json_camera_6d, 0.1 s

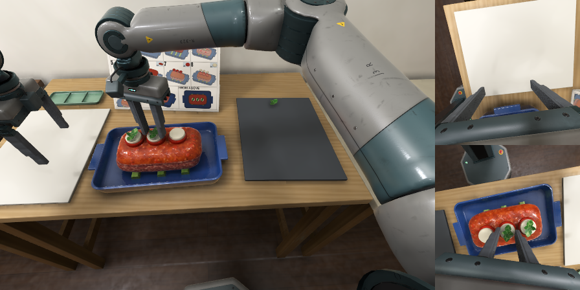R -179 -40 579, 0 65 76, -97 -19 16, 41. L -477 -11 598, 0 65 76, -7 -76 65, 128. Base. Head -9 49. Camera 547, 0 -65 -76
{"right": {"position": [-0.179, -0.040, 0.579], "rotation": [-0.254, 0.738, -0.625, -0.967, -0.194, 0.164], "gripper": 0.041}, "left": {"position": [-0.477, -0.011, 0.598], "rotation": [-0.998, 0.053, -0.044, -0.069, -0.759, 0.648], "gripper": 0.128}, "base": [0.000, 0.000, 0.000], "head": [-0.151, 0.863]}

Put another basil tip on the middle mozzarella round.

{"right": {"position": [-0.178, -0.042, 0.577], "rotation": [-0.255, 0.738, -0.625, -0.967, -0.195, 0.163], "gripper": 0.046}, "left": {"position": [-0.477, -0.011, 0.598], "rotation": [-0.998, 0.053, -0.044, -0.069, -0.758, 0.648], "gripper": 0.128}, "base": [0.000, 0.000, 0.000], "head": [-0.151, 0.863]}
